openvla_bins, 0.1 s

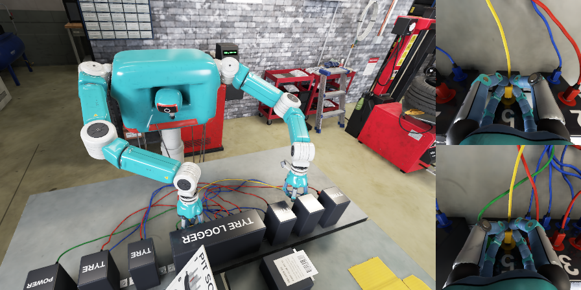R -94 276 753, -2 85 53, 92 23 -33, 11, tips 0 -8 121, 10 0 121, 0 15 122, -15 0 123. L 307 211 881, 1 88 48, 38 -44 81, 13, tips 0 11 120, 8 0 118, 0 -15 122, -16 0 122. Base. Camera 1591, 6 -80 -60

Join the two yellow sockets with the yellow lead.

128 129 126 123 129 127 0 128 128 128 128 128 128 128 128 128 128 128 128 129 129 126 126 128 127 0 128 126 126 126 128 124 128 130 124 130 128 124 128 128 128
